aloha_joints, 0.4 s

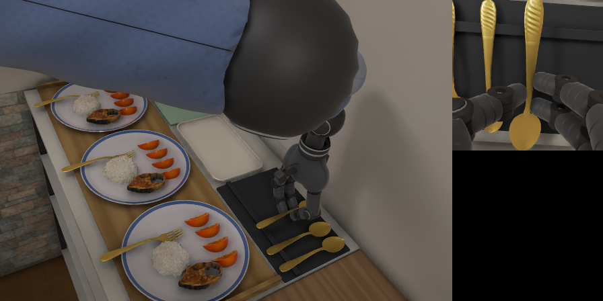R joints 90 72 -117 84 -63 2 39, 659 -734 56, 0 -1 -100, 45 89 -1, 3, tips 0 -12 175, 15 14 177, -15 13 176. Torso joints 868. Base. Camera -2 -874 771, 67 34 -66, 54 -84 12
[1.563, 1.255, -2.044, 1.463, -1.092, 0.034, 0.686, 0.02, 0.000, -0.012, 0.175, 0.015, 0.014, 0.177, -0.015, 0.013, 0.176, 0.868, 0.000, 0.000, 0.000]

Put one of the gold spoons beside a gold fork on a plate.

[1.609, 1.244, -2.038, 1.585, -1.142, -0.007, 0.805, 0.00, 0.000, -0.005, 0.172, 0.015, 0.007, 0.174, -0.015, 0.007, 0.174, 0.867, 0.000, 0.000, 0.000]
